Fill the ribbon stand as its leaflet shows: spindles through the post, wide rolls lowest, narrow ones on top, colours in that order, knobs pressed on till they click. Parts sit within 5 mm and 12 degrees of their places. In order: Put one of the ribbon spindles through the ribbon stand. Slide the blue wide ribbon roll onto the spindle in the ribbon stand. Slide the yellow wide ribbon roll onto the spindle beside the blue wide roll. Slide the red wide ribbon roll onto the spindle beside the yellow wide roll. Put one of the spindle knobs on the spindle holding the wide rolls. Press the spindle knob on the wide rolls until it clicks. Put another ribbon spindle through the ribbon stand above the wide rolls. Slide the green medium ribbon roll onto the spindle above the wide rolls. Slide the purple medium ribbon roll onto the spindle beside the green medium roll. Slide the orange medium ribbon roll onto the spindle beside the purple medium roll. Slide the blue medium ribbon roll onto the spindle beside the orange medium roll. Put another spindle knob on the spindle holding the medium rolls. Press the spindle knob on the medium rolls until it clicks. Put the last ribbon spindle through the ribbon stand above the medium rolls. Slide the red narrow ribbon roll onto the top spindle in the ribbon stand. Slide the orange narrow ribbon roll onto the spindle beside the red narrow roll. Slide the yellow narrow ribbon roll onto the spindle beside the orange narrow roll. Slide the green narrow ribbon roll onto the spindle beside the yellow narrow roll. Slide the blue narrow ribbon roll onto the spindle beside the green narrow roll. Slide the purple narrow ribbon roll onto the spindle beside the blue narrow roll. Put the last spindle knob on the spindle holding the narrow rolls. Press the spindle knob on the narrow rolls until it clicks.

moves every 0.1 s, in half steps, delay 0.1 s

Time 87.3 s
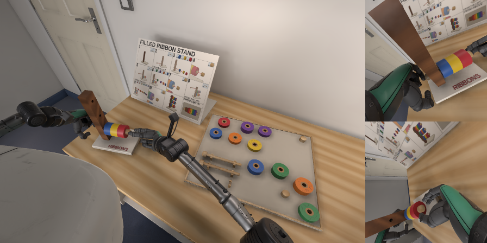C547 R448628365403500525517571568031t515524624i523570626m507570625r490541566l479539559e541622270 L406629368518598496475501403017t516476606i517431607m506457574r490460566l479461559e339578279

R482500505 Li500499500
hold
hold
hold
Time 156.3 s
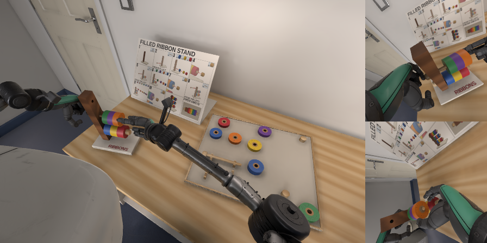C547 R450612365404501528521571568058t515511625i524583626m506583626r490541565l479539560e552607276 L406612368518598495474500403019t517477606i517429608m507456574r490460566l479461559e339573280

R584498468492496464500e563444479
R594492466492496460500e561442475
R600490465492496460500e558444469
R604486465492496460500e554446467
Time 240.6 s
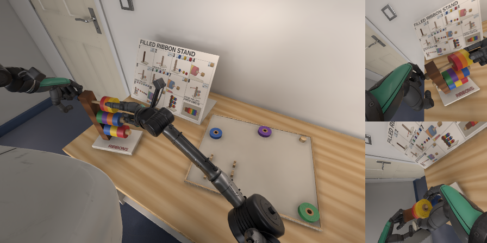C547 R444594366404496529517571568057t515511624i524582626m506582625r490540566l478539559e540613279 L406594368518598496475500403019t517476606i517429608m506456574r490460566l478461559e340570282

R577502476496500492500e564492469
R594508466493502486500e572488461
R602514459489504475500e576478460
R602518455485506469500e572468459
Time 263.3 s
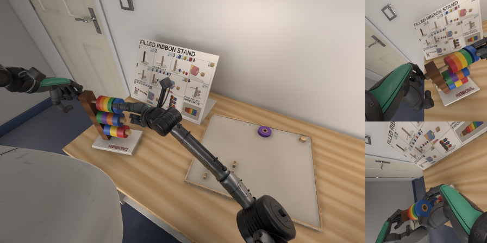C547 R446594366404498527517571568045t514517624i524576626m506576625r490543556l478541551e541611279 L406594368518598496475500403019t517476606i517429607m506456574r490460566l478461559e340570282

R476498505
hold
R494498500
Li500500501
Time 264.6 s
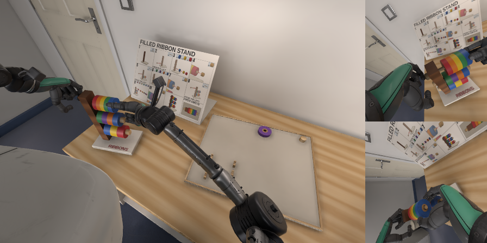C547 R443594367404498527517571568051t514514625i524579626m506579626r490543556l478541551e538611281 L406594368518598496475500403019t517476606i517429608m506456574r490460566l478461559e340570282

Ri500503500r500499504l500499503
Rt501498500r501497505l501498506 Li500501500
Rt501500500r500498505
Rr500500504l500500503
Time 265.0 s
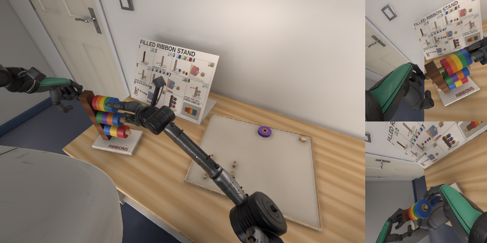C547 R443594367404498527517571568057t515511625i524582626m506583625r490540562l479539557e538611281 L406594368518598496475500403018t517476606i517430607m506456574r490460566l478461559e340570282

Rr500501503l500500502
Rr500500502l500500502
Rr500500502
R510500496 Li500500501
R528500491r500500501e527498489
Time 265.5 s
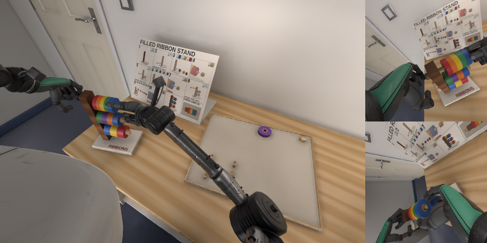C547 R443594367404498527517571568057t515511625i524582626m506583625r490541565l478540559e538611281 L406594368518598496475500403018t517476606i517430607m506456574r490460566l478461559e340570282

R557500487498502496500e545494480
R583502486494504492500e559488473
R599506489491506486500e563480471 Li500499500
R606512497485506475500
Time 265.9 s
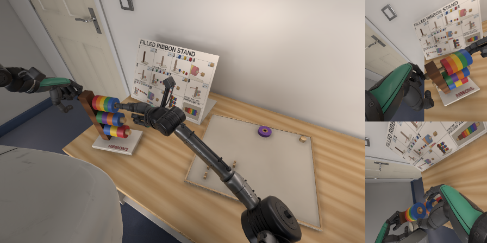C547 R453594364404501529520572567057t515511625i524582626m506583625r490541566l478540559e546610277 L406594368518598496475500403018t517476606i517430608m506456574r490460566l478461559e340570282

R610514503481508469500 Li500500499
R612518505480510467500 Li500500499
R612518507480510467500
R612518507480510465500
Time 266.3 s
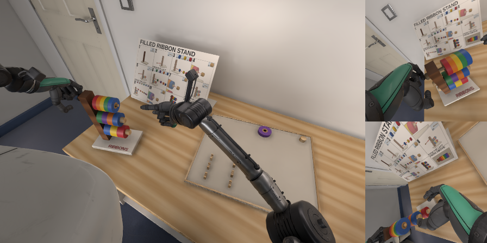C547 R477598364409525533540573555057t515511625i524582626m506583625r490541566l478540559e559602273 L406594368518598496475500403019t517476606i517429607m506456574r490460566l478461559e340570282

R610518507480510465500e530456493
R610518507480510465500e526456495
R610516507480510467500
R608518507480512467500
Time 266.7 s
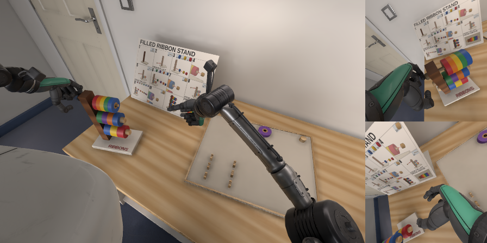C547 R500602365420549534560569542057t515511625i524582626m506583625r490541566l478540559e564594271 L406594368518598496475500403019t517476606i517429607m506456574r490460566l478461559e340570282

R608518507480512465500
R608518509480512465500
R608518509480510465500
R608520509480510467500
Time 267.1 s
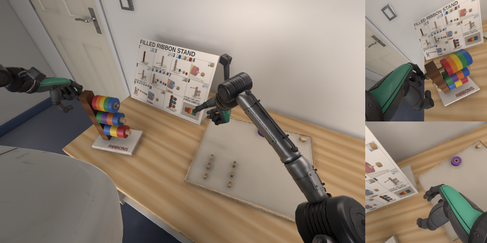C547 R522607367436570531577558527057t515511625i524582626m506583625r490541566l478540559e566588272 L406594368518598496475500403019t517476606i517429607m506456574r490460566l478461559e340570282

R606518509480512465500e497468512 Li500500501
R606518509480512465500e495468514
R606518509480510465500e491472516
R606520509480510465500e485478519 Li500501500
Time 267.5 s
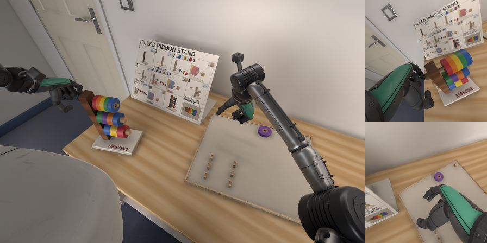C547 R542611368453585524588544515057t515511625i524582626m506583625r490541566l478540559e565583274 L406594368518598496475501403019t517476606i517429608m506456574r490460566l478461559e340570282

R606520509480512465500e481478521
R608520509482512465500
R602522509482510467500
R596524511482510467500
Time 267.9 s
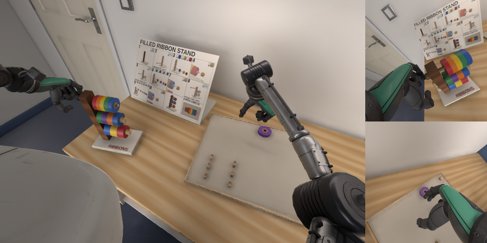C547 R564616369475596513597525504057t515511625i524582626m506583625r490541566l478540559e562579278 L406594368518598496475501403018t517476606i517430608m506456574r490460566l478461559e340570282

R578530510485508471500 Li500500499
R554540507487506475500
R530546505491504482500
R512542505495502488500
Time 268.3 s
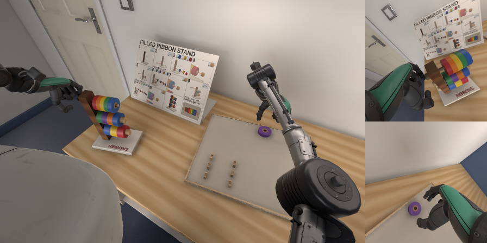C547 R582623370495600501600505496057t515511625i524582626m506583625r490541566l478540559e553579285 L406594368518598496475500403018t517476606i517430607m506456574r490460566l478461559e340570282

R504530502498502492500
hold
hold
hold
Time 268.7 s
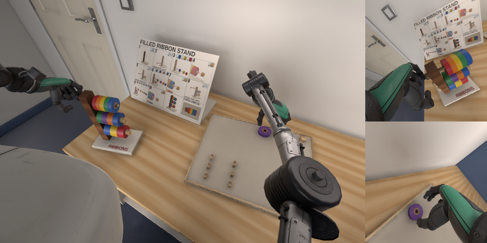C547 R583628370500600500600500494057t515511625i524582626m506583625r490541566l478540559e552580286 L406594368518598496475500403018t517476606i517430607m506456574r490460566l478461559e340570282

hold
hold
R496518500 Li500500501
R494534502
R494546502
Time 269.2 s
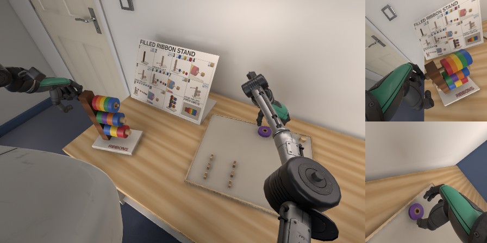C547 R582630370500600500600500494057t515511625i524582626m506583625r490541566l478540559e552581286 L406594368518598496475500403019t517476606i517430608m506456574r490460566l478461559e340570282

R496544502
R498538500
R498528500 Li500499500
R500512500
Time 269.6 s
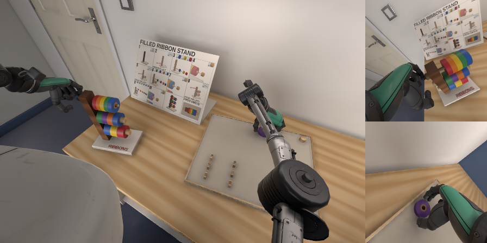C547 R582639370500600500600500494057t515511625i524582626m506583625r490541566l478540559e550585286 L406594368518598496475500403018t517476606i517430608m506456574r490460566l478461559e340570282

R500504500
Li500500499
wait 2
Rt500505500i500495500m500495500
hold
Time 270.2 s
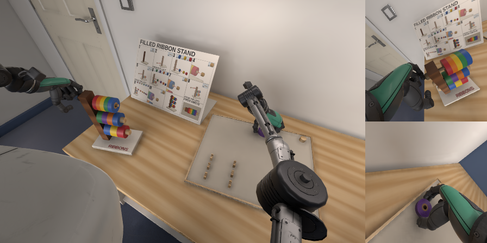C547 R582640370500600500600500494057t515511625i524582626m506583625r490541566l478540559e549585286 L406594368518598496475500403019t517476606i517429607m506456574r490460566l478461559e340570282

Rt500505500i500495500m500495500
Rt500504500i500495500m500495500
Rt500502500i500498500m500499500 Li500500501
Rt500509499i500496499m500496499r500500498l501500499
Rt501516497i499494499m500494498r500500497l501500497
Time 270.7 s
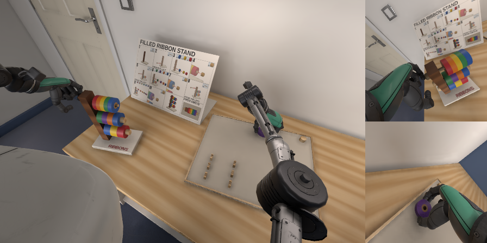C547 R582640370500600500600500494047t515515625i524576626m506577626r490541566l479540559e549585286 L406594368518598496475500403019t517476606i517429608m506456574r490460566l478461559e340570282

Rt501518497i499493499m500492498r500500497 Li500501500
R500486500502498502500t501518497i499490499m500490498r500500497l500500498
R502464498504498506500r500500497l500500498
R494438498506496510500r500500497l500500498e533472484
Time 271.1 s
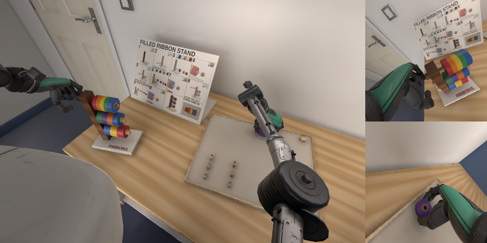C547 R582638371499600501600501495044t515517624i524576626m507576625r490540562l479540556e550585286 L406594368518598496475500403019t517476606i517430608m506456574r490460566l478461559e340570282

R478418495509494516500r500500497l501501498
R450420494513492525500
R420440490517490531500t502516498i499492499m499492498r500501497l500501498
R398464489518490535500l500500498
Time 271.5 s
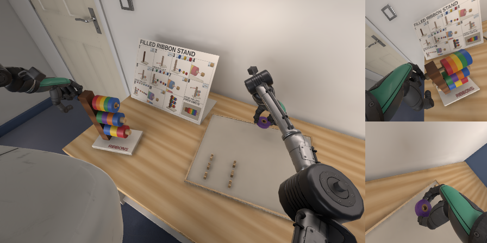C547 R575623370486599508599514500044t515517624i524575626m507576626r490540559l479541554e558580282 L406594368518598496475500403018t517476606i517430608m506456574r490460566l478461559e340570282

R388472489520490535500t501515498i499493499l500500498 Li500500499
R386474489520488537500t501514498m500493498r499501499l500501499e525514473
R386474489520488537500
R388474489520488537500t501513498r500501499
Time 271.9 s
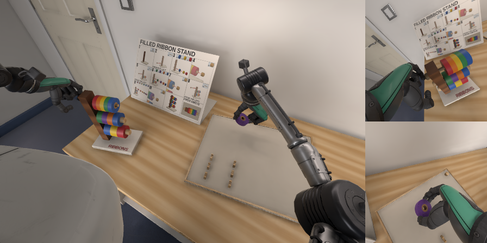C547 R552617369463591520593535511045t515516625i524576626m506576625r490542557l478541551e564583275 L406594368518598496475500403018t517476606i517430607m506456574r490460566l478461559e340570282

R386474491520488537500r500501499
R386474491520488537500
R386474491520488537500e502522490
R386474491520488537500 Li500500501
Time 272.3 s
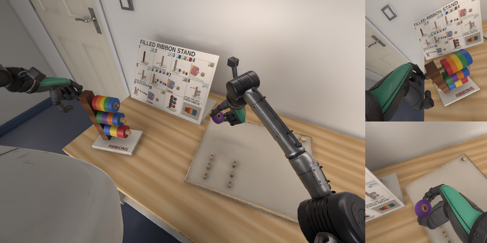C547 R529612367442576528581553524045t515516625i524576626m506576625r490543556l478542551e566588272 L406594368518598496475500403018t517476606i517430607m506456574r490460566l478461559e340570282

R386474491520486535500
R384476490520486535500t500514498
R386476491520488537500
R386476491520488537500e484532501 Li500499500
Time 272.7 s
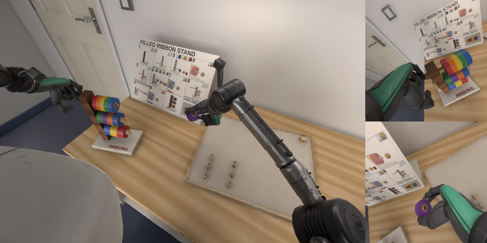C547 R502605366421553532562567541045t515516625i524576626m506576625r490543556l478542551e564595271 L406594368518598496475500403018t517476606i517430608m506456574r490460566l478461559e340570282

R388474491520488535500e482530505
R386474491520488535500e476534507
R386476493520488535500e467540510
R388476493520488535500e463540510
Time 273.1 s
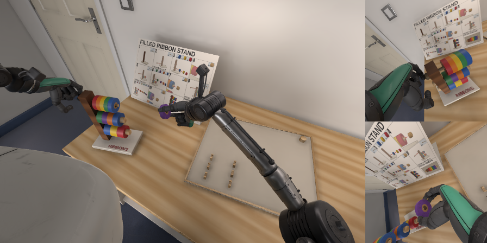C547 R479599364409528531541573555045t515516625i524576626m506576625r490543556l478542551e559601273 L406594368518598496475500403019t517476606i517429608m506456574r490460566l478461559e340570282

R394478493518490533500
R406480493517490529500 Li500501499
R420482494515492525500
R440488497511494517500
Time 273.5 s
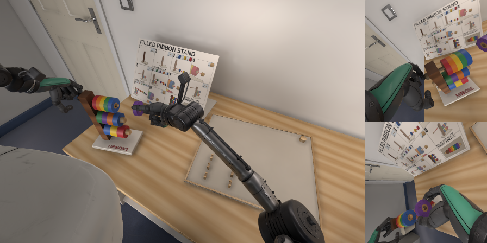C547 R460595363404506527522572565045t515516625i524576626m506576625r490543556l478542551e551608275 L406594368518598496475500403019t517476606i517429607m506456574r490460566l478461559e340570282

R456494502508498510500
R472498505
R486500501500500502500 Li500500501
hold
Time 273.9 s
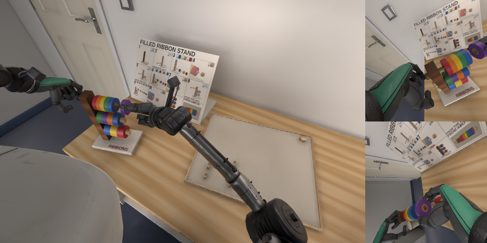C547 R453594364403500526518571568045t515516625i524576626m506576625r490543556l478542551e547610277 L406594368518598496475500403019t517476606i517430607m506456574r490460566l478461559e340570282

hold
hold
hold
R496500502502502502500
R490498504502504504500
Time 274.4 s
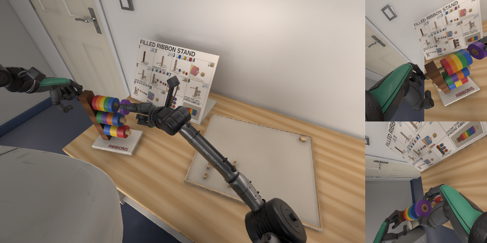C547 R453594364403500526518571568045t515516625i524576626m506576625r490543556l478542551e546611277 L406594368518598496475500403019t517476606i517429608m506456574r490460566l478461559e340570282

R484498503502504506500
R484498503502504506500
R488500501e494500504 Li500500499
R490500502
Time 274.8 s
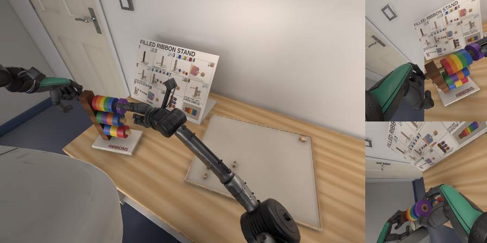C547 R450594365404496528517571568045t515516625i524576626m506576625r490543556l478542551e544612277 L406594368518598496475500403019t517476606i517429608m506456574r490460566l478461559e340570282

R492498502
R488500501
R482498505
R472498507
